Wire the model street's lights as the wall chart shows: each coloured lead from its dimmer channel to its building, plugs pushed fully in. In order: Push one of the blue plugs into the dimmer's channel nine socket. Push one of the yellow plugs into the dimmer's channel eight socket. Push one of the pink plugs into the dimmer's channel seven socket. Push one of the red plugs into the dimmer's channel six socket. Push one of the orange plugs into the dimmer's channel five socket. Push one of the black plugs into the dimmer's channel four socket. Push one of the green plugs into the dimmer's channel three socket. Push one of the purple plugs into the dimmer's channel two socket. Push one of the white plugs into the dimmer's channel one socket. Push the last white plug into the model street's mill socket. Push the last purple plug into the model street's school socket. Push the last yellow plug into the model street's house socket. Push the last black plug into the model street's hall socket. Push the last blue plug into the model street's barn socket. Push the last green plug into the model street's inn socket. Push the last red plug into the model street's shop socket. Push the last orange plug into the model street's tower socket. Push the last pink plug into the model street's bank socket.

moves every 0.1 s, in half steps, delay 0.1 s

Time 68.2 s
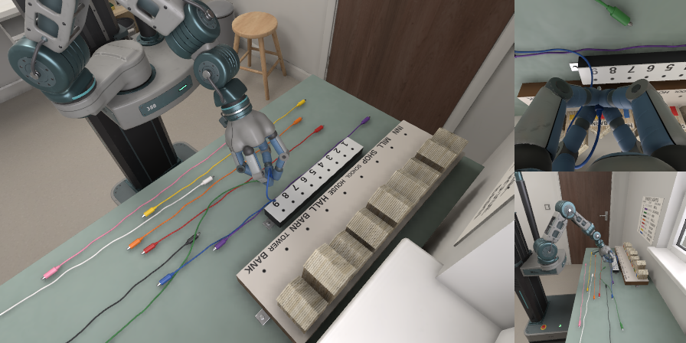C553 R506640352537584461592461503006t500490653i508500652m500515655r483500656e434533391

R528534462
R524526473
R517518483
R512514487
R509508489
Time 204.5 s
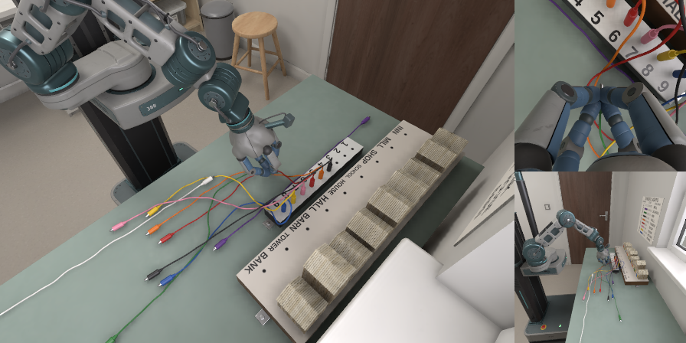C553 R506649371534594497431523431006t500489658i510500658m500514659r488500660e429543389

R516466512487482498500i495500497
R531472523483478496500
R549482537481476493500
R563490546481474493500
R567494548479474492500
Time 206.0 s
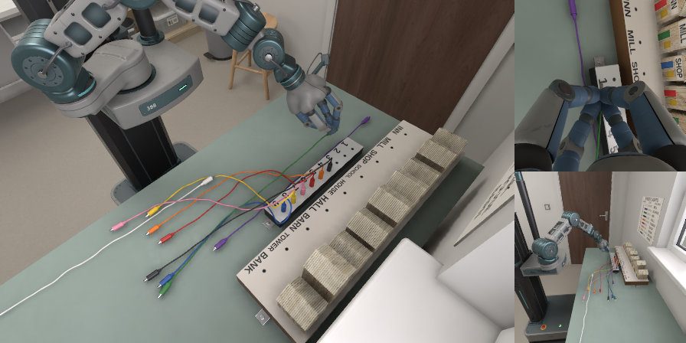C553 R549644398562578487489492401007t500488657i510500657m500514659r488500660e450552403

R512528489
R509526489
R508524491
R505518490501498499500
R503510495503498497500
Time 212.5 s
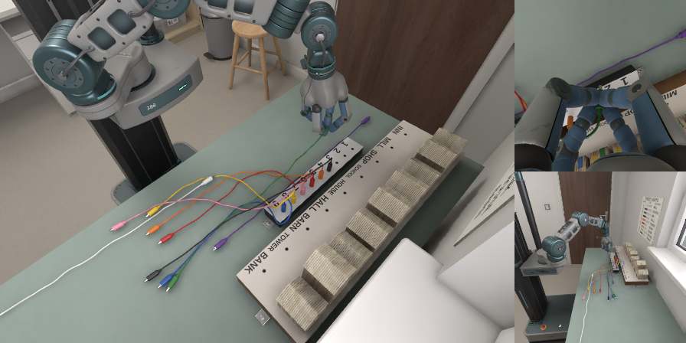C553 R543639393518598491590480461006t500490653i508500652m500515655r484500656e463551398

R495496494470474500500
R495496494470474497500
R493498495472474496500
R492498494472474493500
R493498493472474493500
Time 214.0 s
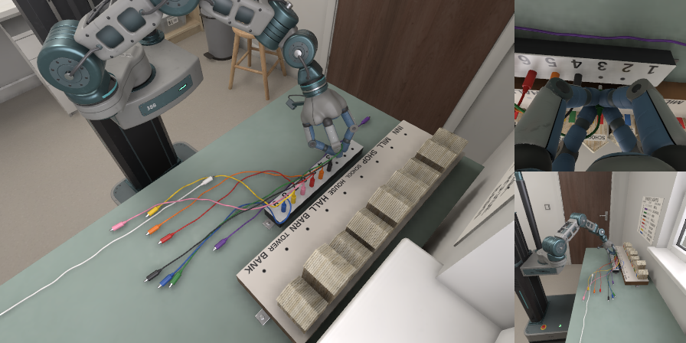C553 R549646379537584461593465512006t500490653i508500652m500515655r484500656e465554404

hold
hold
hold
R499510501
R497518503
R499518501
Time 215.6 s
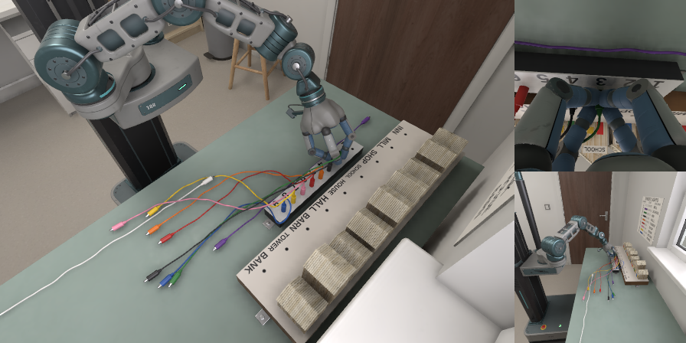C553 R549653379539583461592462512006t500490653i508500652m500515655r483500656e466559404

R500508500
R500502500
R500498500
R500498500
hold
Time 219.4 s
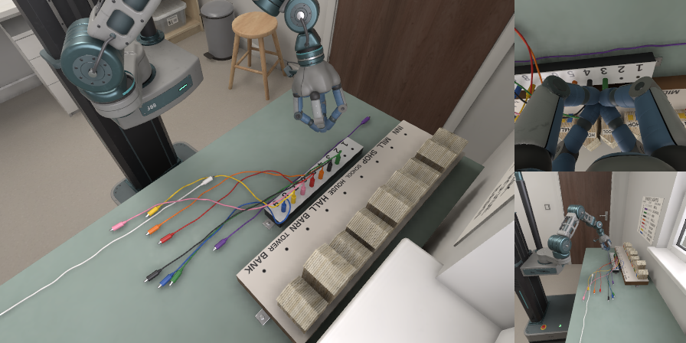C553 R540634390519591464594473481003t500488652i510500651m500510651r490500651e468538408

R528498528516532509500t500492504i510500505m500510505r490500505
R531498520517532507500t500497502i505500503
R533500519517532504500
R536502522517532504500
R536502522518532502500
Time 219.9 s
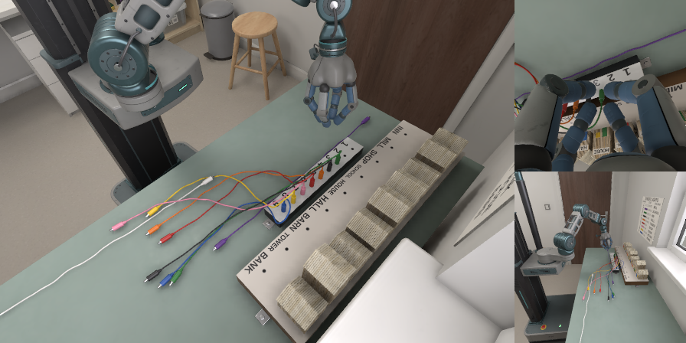C553 R547634397504597476585484450023t500479658i521500657m500520657r479500657e481542410

R536502522517532501500
R534502520518532500500
R536500522518532500500
R533500519519532497500
R534500520519532497500
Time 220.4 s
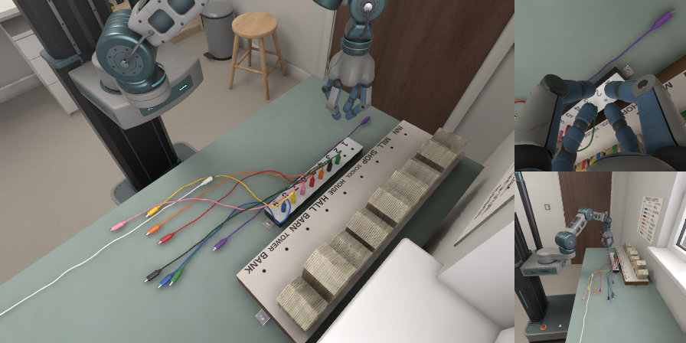C553 R556634403498600492565495425023t500479658i521500657m500521657r479500657e489549407

R534500520517532495500
R534502520519530494500
R533502522519532491500
R531502520519532491500
R527508519517532492500
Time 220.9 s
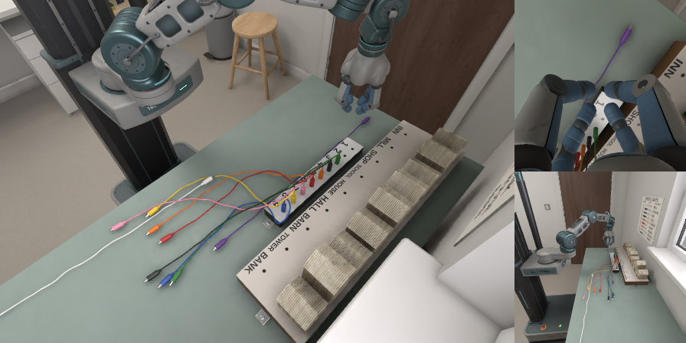C553 R565634409502600508540506408023t500479658i521500657m500521657r479500657e494552403

R522518515518532490500
R513526512516532488500
R509534508516532488500e488506481
R508536506515530489500e484508482
R504532504512526489500
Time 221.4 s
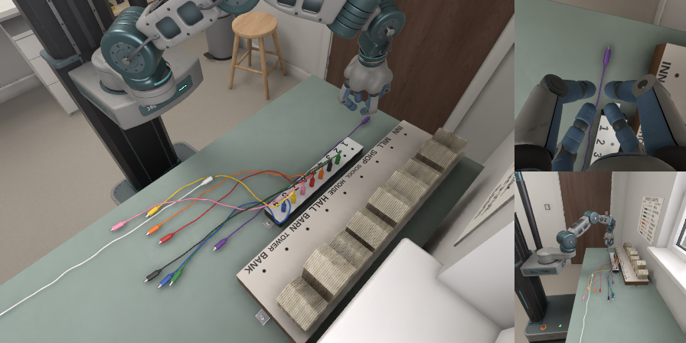C553 R570641413515597519512518402023t500479658i521500658m500521657r479500657e493554399

R503524506508520491500
R503518503506514492500
R503514500506510495500
R501510501503508497500
R500506503500504497500
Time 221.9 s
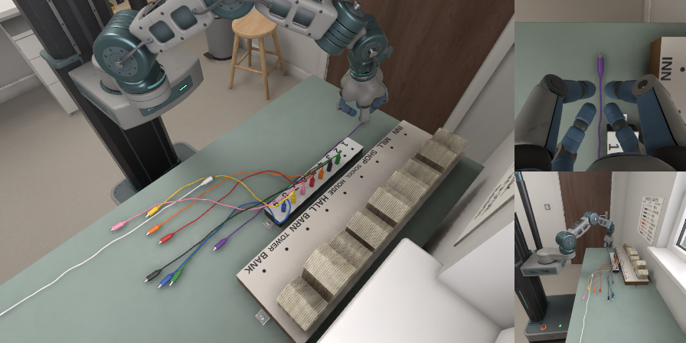C553 R572646414524594523498524403023t500479658i521500658m500521657r479500657e491554398

hold
hold
hold
hold
R511510509
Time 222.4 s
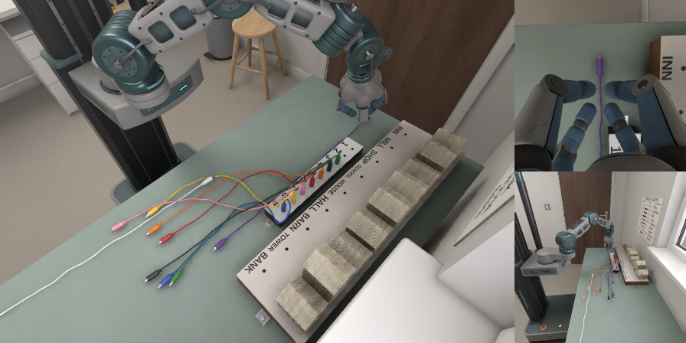C553 R572647414525594522497524403023t500479658i521500658m500521657r479500657e491554398

R522520518
R531532529500498500500
R536534532500496500500
R530532527
R520528520
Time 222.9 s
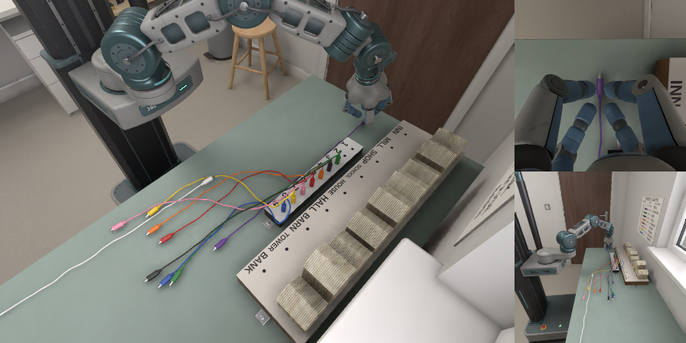C553 R579655421524594523499524403023t500479658i521500658m500521657r479500657e499562403

R512522511
R507518505
R503514503
R501508501
hold
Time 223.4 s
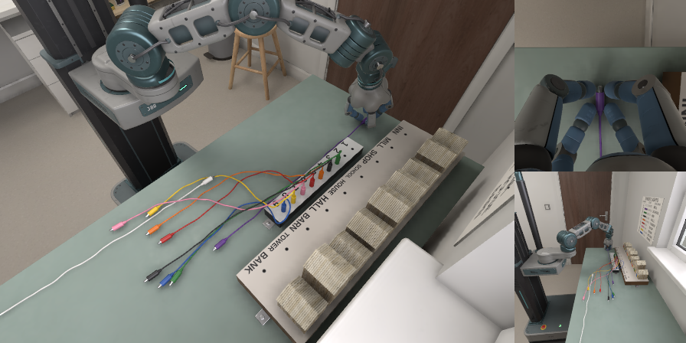C553 R581659423525594523499524403023t500479658i521500658m500521657r479500657e501566405

R500502500
Rt500506500i495500500m500496501r504500501
hold
Rt500506500i495500500m500495500r505500500
Rt500506500i495500500m500494500
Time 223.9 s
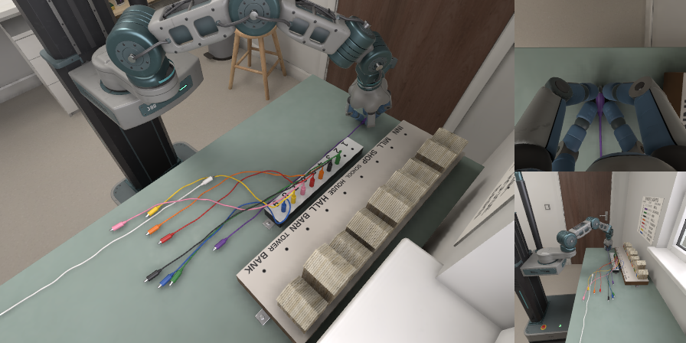C553 R581659423525594523499524403014t500485658i516500658m500518658r482500658e501566405

Rt500506500i495500500m500499500r500500499
Rt500506499i495500500m500500499
Rt500506500i494500500
Ri494500500
Rt500502499i497500499m500497499r501500500
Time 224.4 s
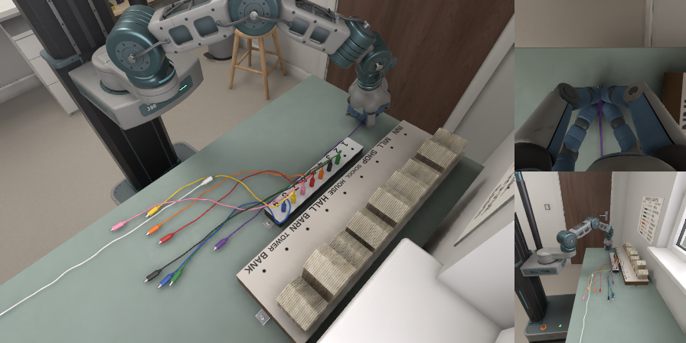C553 R581659423525594523499524403008t500491659i512500659m500518658r482500657e501566405

Rt500507496i490500494m500490496r508500497
Rt500507495
Rt500508496i489500494m500491497r508500497
Rt500508496i488500494m500492497r508500497
R500502500t500509495i487500493m500491495r508500496
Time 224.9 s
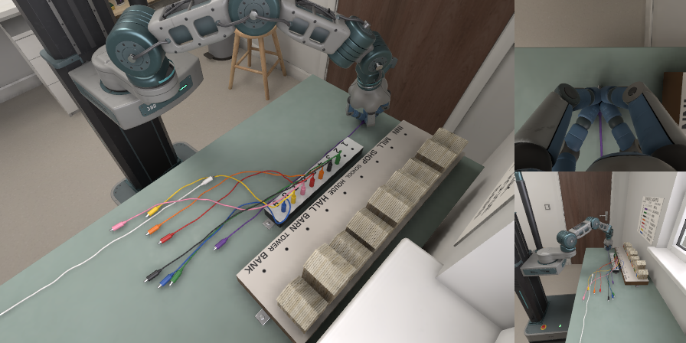C553 R581659423525594523499524403002t500492658i511500658m500513657r485500656e501566405

Rt500510495i486500492m500490494r510500495
Ri484500492m500489494
Rt500511494i483500491m500487493r512500494
Rt500512493i482500490r513500493
R500500500i481500489m500485492r514500492
R500496500t500513492i480500488m500484491r515500491
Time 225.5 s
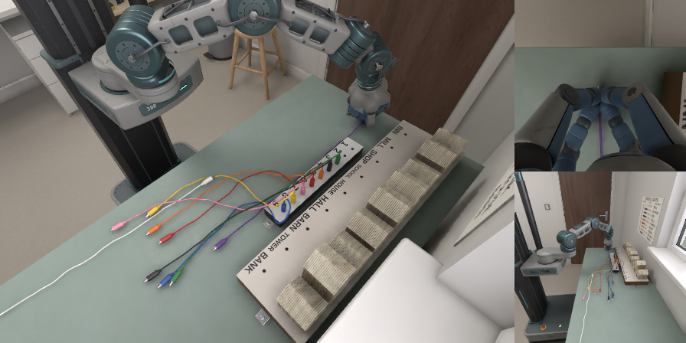C553 R581659423525594523499524403002t500492658i511500658m500513657r486500656e501566405

R500490500t500514492i479500487m500483490r516500491
R500482500i478500486m500482489r517500490
R500476500t500515491i477500485m500481488r519500489
R500470500t500516491i476500485m500479488
R500470500t500516490i475500484m500478487r521500488
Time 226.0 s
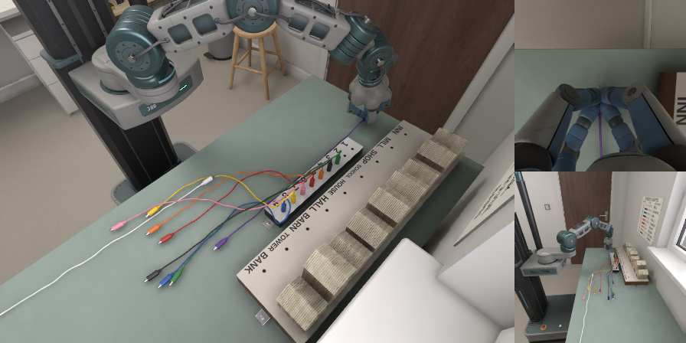C553 R581655423525594523499524403001t500493658i510500658m500513657r486500656e500563405

R500482500t500517490i474500483m500477486r522500487
R500494500t500518489i473500482m500476485r523500486
Rt500519488i472500481m500475484r524500485
Ri471500480m500474483r525500484
R500496500t500520487i470500479m500473482r526500483
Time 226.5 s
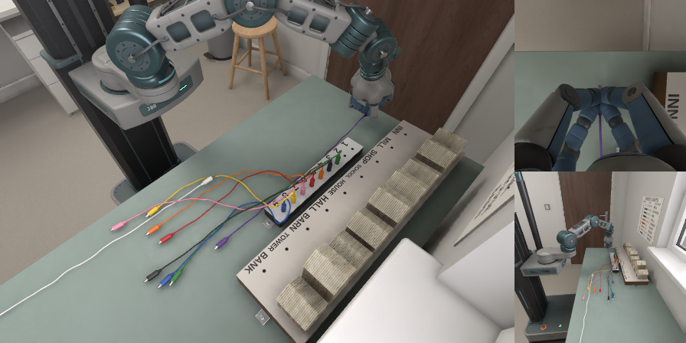C553 R581652423525594523499524403001t500493657i510500658m500513657r486500656e500561405

R500482500500500497500i469500478m500472481r527500482
R496466498496500493500t500521486i468500477m500471480r528500481
R474460486493502490500t500522485i467500476m500470479r529500480
R448466472491504487500i466500475m500469478r530500479e433444485
R424476457490506485500t500522485
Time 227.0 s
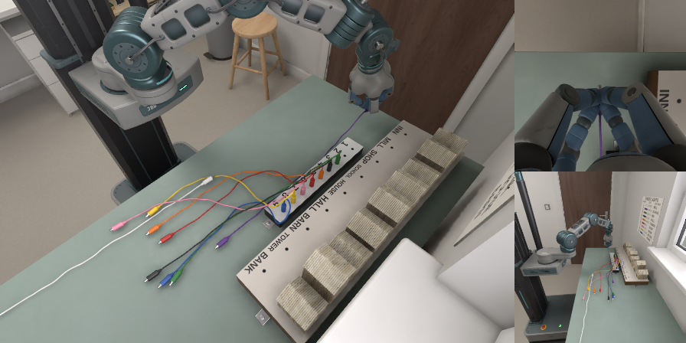C553 R578645421531593520500521402000t500493657i510500658m500513657r486500656e491552403

R411484451487506485500
R407490449487506485500
R405492448488506487500
R405492448488506487500
R408492451487504485500
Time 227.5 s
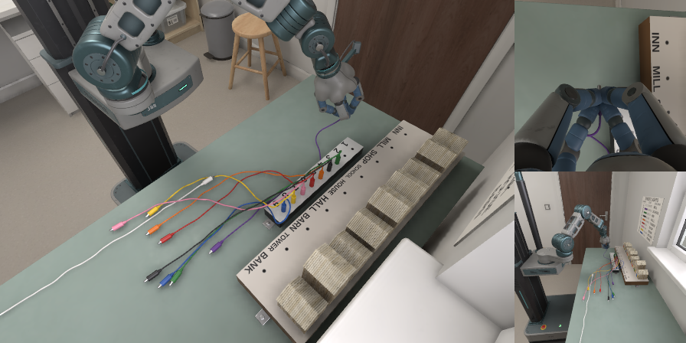C553 R554641407545589507496510401000t500493657i510500658m500512657r486500656e466537399

R423492459485506484500
R449494470484508482500
R510502502483506483500
R564510529484506485500e544530544
R576522531488506489500
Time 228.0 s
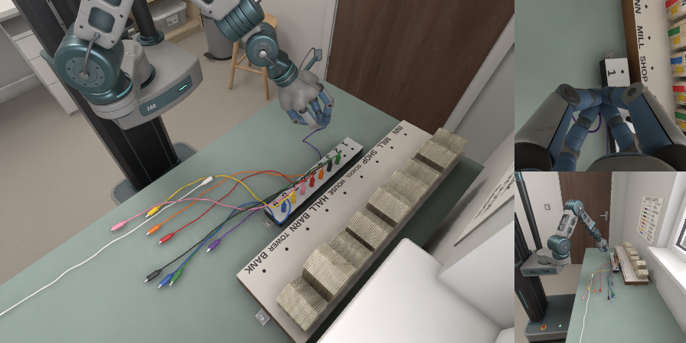C553 R544640401559580492492497400000t500493657i510500658m500512657r486500656e460535403

R556528514492504494500
R536532498
R522532491
R512528489
R509526489
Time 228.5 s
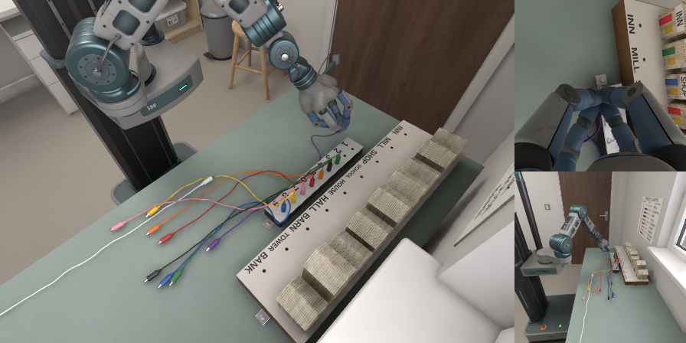C553 R556648402562577487489492401000t500493657i510500658m500512657r486500656e470543406

R508520491501498499500
R505514493502498496500
R502508496503498495500
R501506499m500470478
R500504497503498497500t500514490i475500483m500477485r522500486
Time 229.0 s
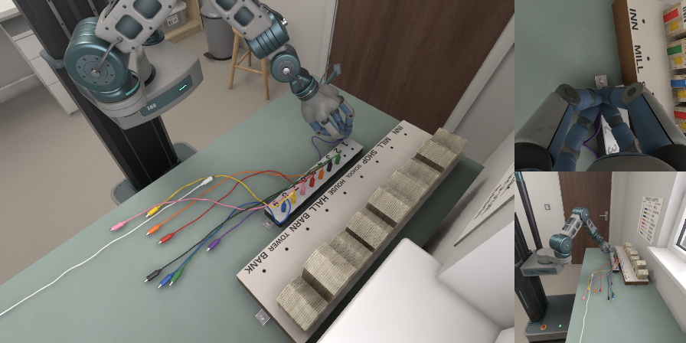C553 R557652400564576489490494401000t500493657i510500658m500512657r486500656e472545404

R500502497502496496500t500499497i494500494m500493495r508500496
R500502497503496495500t500489500i507500499m500505500r496500500
R500504497505496493500t500489501i509500500m500507501r495500501
R499508496508492488500m500508502r494500502
R497510494512486484500r494500502
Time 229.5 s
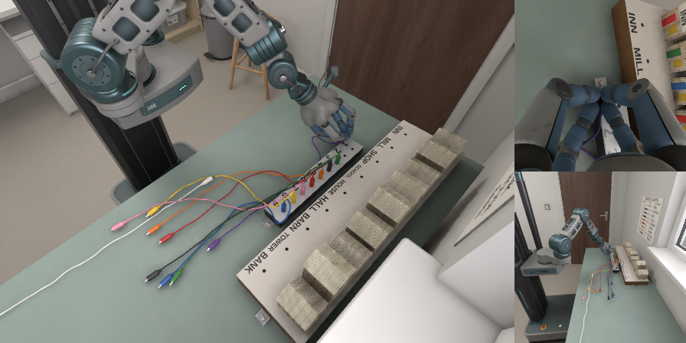C553 R558652400568573494494497400015t500483657i517500657m500517657r483500656e471547401

R495510494514484480500m500505501r498500501
R493512493515484478500
R493514493517484477500r501500500
R493514493518482478500
R497508494517482477500m500500501
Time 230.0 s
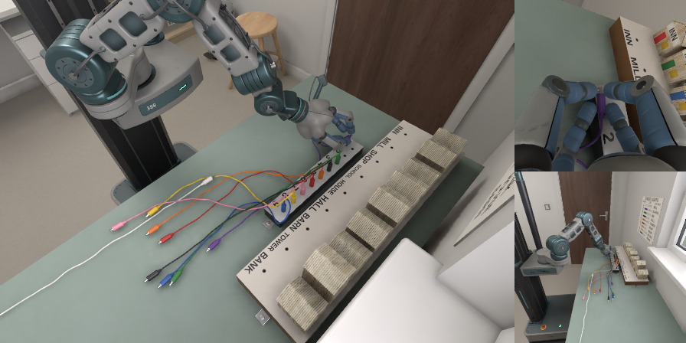C553 R558654399581557512508510401022t500481657i519500658m500521657r480500658e469555388

R497510494514486480500m500500501
R497508497511490488500m500500501
Rt500502500i498500500r502500500
Rt500506498i491500496m500492497r510500496
Rt500513493i479500489m500480489r522500488
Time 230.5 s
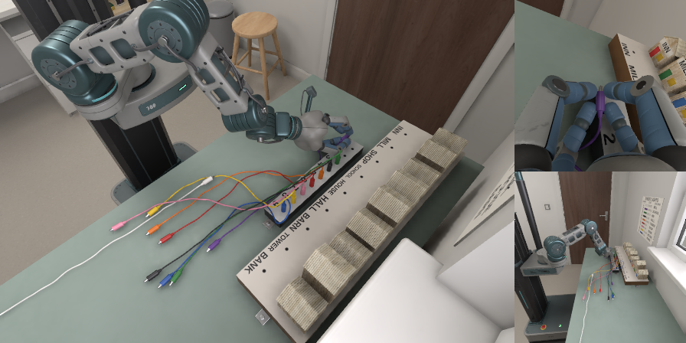C553 R557654398586545524518516403019t500482657i518500657m500520657r481500658e468563380

Rt500519489i471500482m500469481r532500480
Rt500512493i480500488m500475485r527500484
R500502500t500514491i476500483m500470480r532500478
R499500501
R500498503
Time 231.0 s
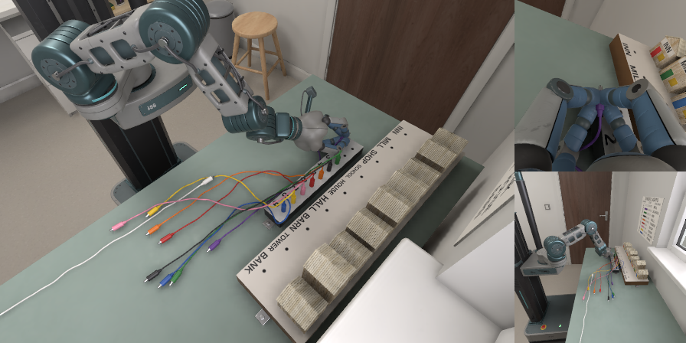C553 R557654398586546524518517403007t500490653i509500653m500516656r484500657e468563380

R498496504
R498494504
R497492503
R497486505497502503500
R494480508495504507500
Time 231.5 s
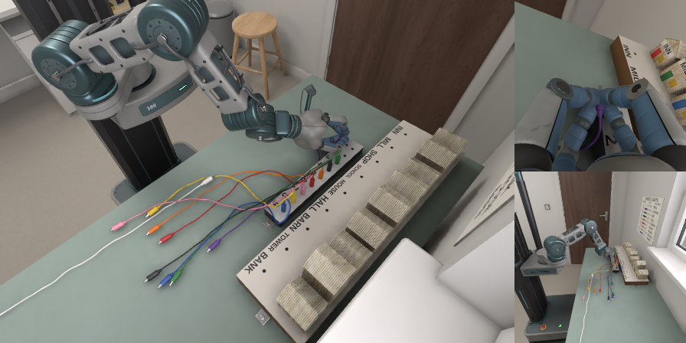C553 R556653399585546524518517403007t500490653i509500653m500516656r484500657e467560381

R492476512494506508500
R491474514494508508500
R494476514494508511500
R495480512494506511500
R497486505495504507500
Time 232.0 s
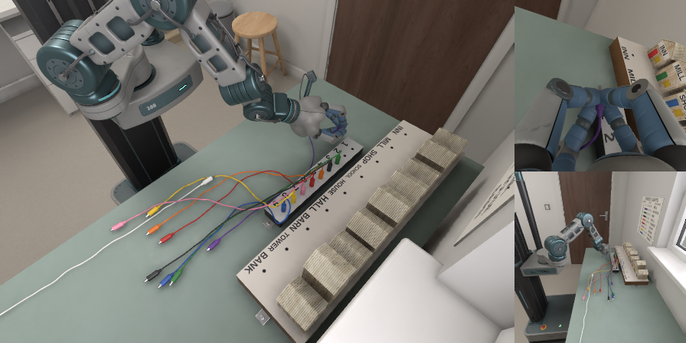C553 R554647402582554517512513401007t500490653i509500653m500516656r484500657e465548390

hold
hold
hold
hold
hold
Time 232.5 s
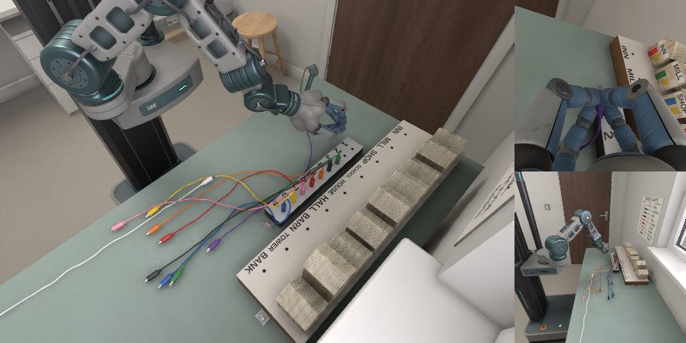C553 R554646402582556515510512401007t500490653i509500653m500516656r484500657e465547391

R500498500498496504500
R501496501497492508500
R500494500495486515500
R499494501493482519500
R499490501490478522500
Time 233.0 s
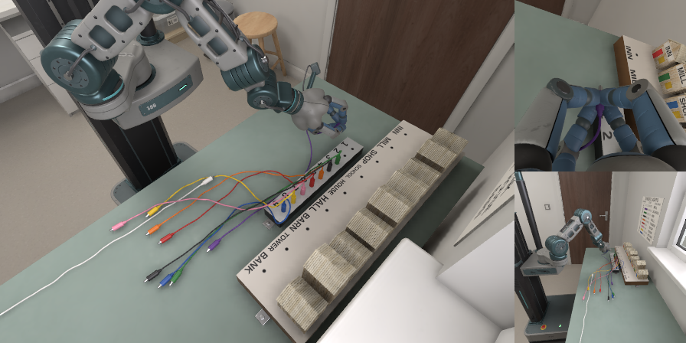C553 R554645403575563519517510402006t500490653i509500653m500516656r484500657e464545389

R497488503487476525500
R500488503486476523500
R500490503483476523500
R500490503482474522500
R498490504482474522500
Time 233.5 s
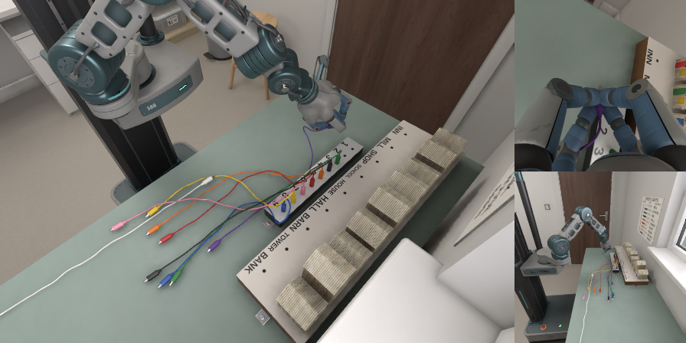C553 R553642404555580524537502407006t500490653i509500653m500516656r484500657e465541389

R499490501480476520500
R499492499478476517500
R497494497476476516500
R496496496476476516500e513504518
R497496494475476514500
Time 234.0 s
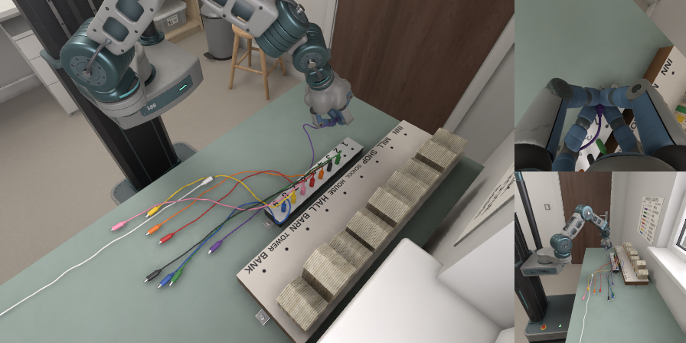C553 R552641403536592518558493419006t500490653i509500653m500516656r484500657e469540393

R497496494474476513500
R499496496472476511500
R496498496473476508500
R495496494471476507500
R495496494471476507500
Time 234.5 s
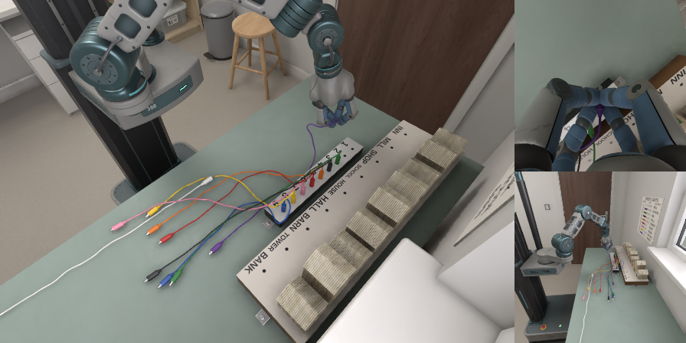C553 R550640401524597501576482438006t500490653i509500653m500516656r484500657e472540399

R496498496471476504500
R496498496473476503500
R495496494472476501500
R495498494470476500500
R495498497469476498500
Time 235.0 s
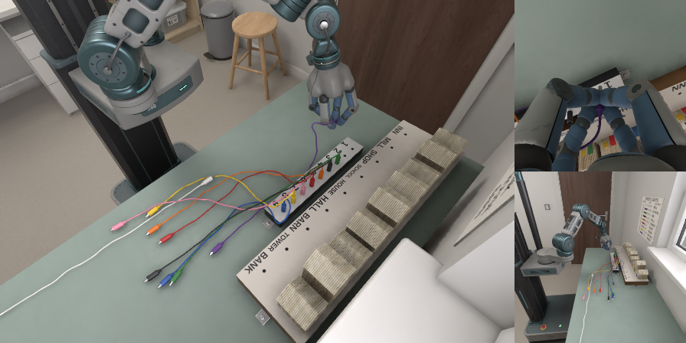C553 R549639399523596482588472463006t500490653i509500653m500516656r484500657e473539407

R493498495470476497500
R492498494472476496500
R493498493472476493500
R495498494472476493500
R493498493472476490500
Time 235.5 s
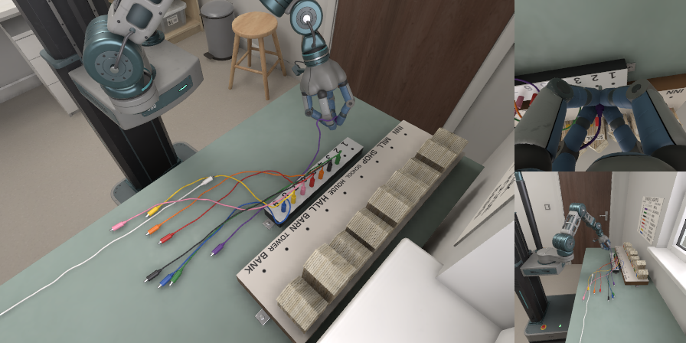C553 R548638397534587464592462493006t500490653i509500653m500516656r484500657e471538413

R495500491474476489500
R499506487477476489500
R514522474482484492500
R528536462490492495500
R532534464497496497500
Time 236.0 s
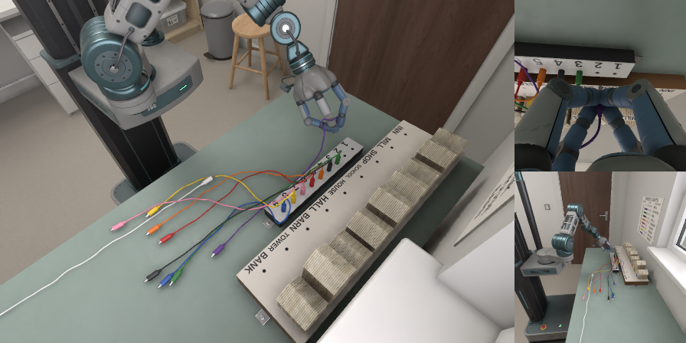C553 R549641391548575455587455518006t500490653i509500653m500516656r484500657e472542415

R524526473499498499500
R518518481
R515514487
R509510489
R506506495
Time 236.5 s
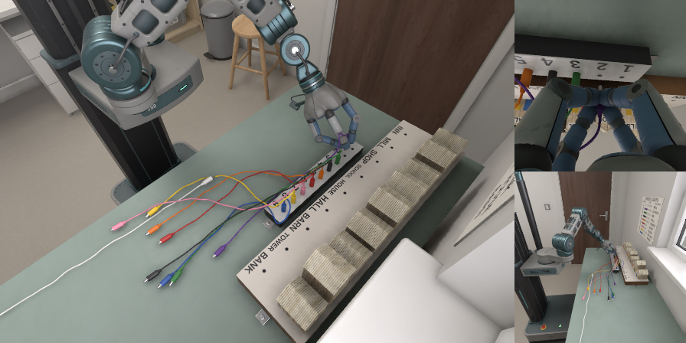C553 R555647385549574454587455520006t500490653i509500653m500516656r484500657e477547413

R503504497
Re495504497
hold
hold
hold
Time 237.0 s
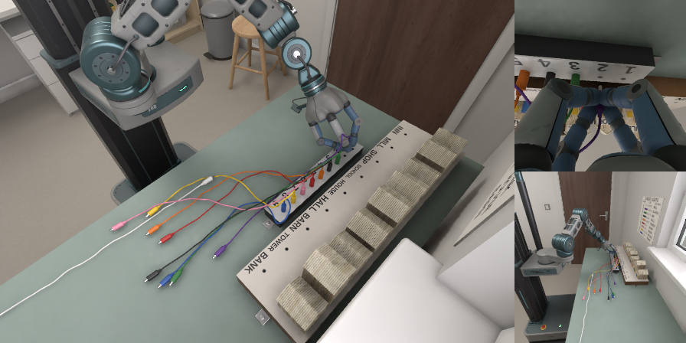C553 R556648385549574455587455520006t500490653i509500653m500516656r484500657e477548412

hold
hold
R499510499501500499500
R497518500503500500500
R497518500
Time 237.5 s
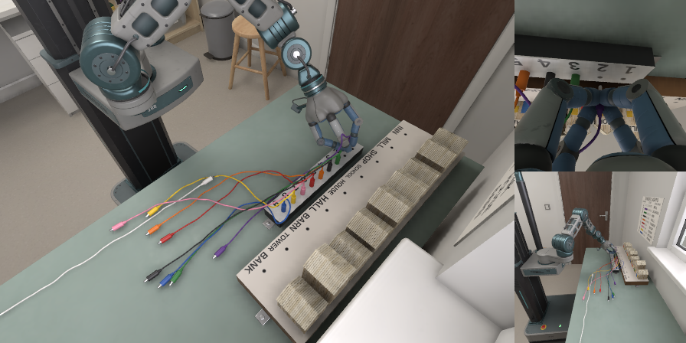C553 R555649385550574455587454520006t500490653i509500653m500516656r484500657e477548412

R500512500
R500512500
R500514497
R500518497t500513492
R500520500
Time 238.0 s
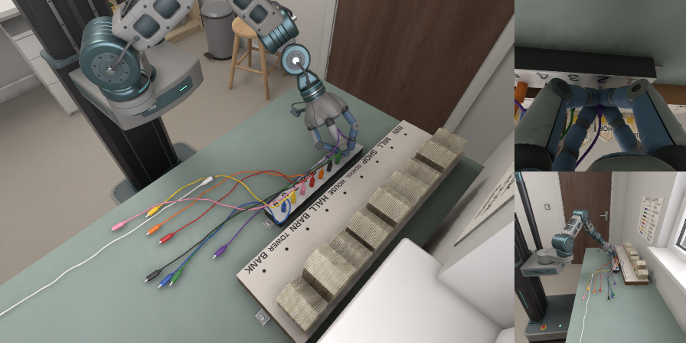C553 R555652385550574455587454520006t500490653i509500653m500516656r484500657e479550413

R499522499i477500484
R500526497
hold
hold
R499514499
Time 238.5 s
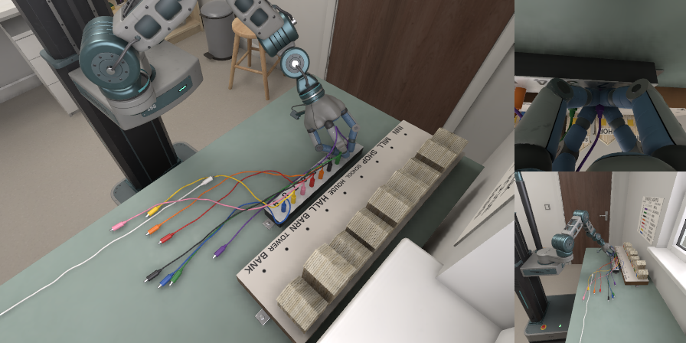C553 R555654385550574455586453520006t500490653i509500653m500516656r484500657e479551413

R499508499r532500479
R499504499
R499500499
R499498499
hold
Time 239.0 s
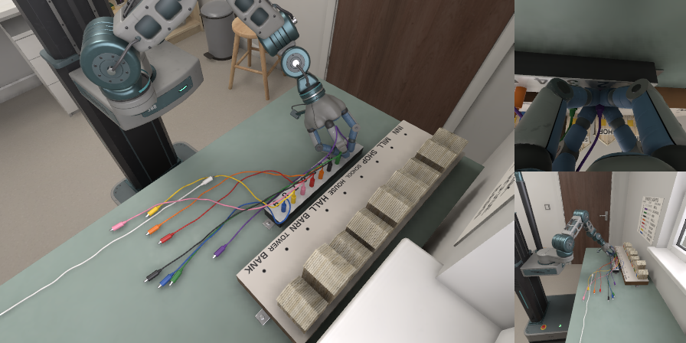C553 R555653385549575456587454520006t500490653i509500653m500516656r484500657e479550413

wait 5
Rt500511493i480500486m500474483r529500481
R499498499t500501499i493500495m500486492r515500491
Rt500490503i508500502m500502500r499500499
Rt500487504i514500504m500508502r493500501
Ri514500505m500508502r492500501
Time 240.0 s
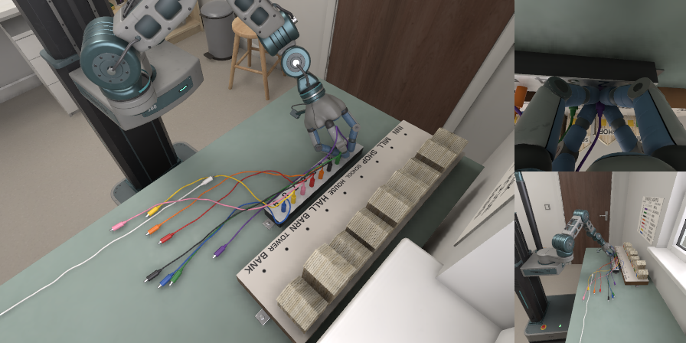C553 R555653384549575456587454520016t500485654i515500654m500519656r482500657e479550412

Rt500490504i512500504r493500501
Rt500491503i511500503m500502500r495500500
Rt500491503i511500503r496500500
Rt500491504i511500504
R499508501t500491504i511500504r499500500
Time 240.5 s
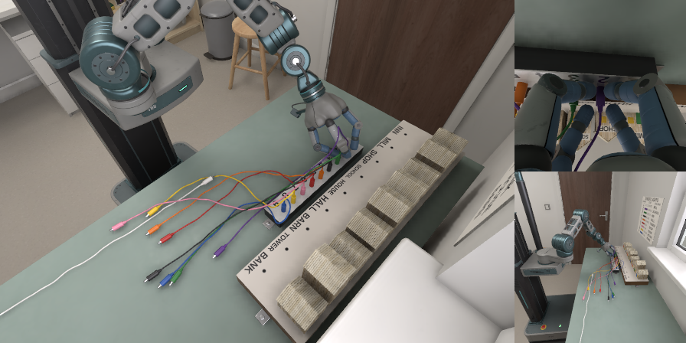C553 R555652384550574455586454520026t500479656i520500656m500524657r474500657e479550412

R499506501t500494503i507500503m500499500
R497506500t500501500i498500500m500494498r506500498
R497500500t500504498i493500497m500491496r510500496
R497490500i495500498m500493497r508500497
R497476503t500496501i504500502m500504502r498500502
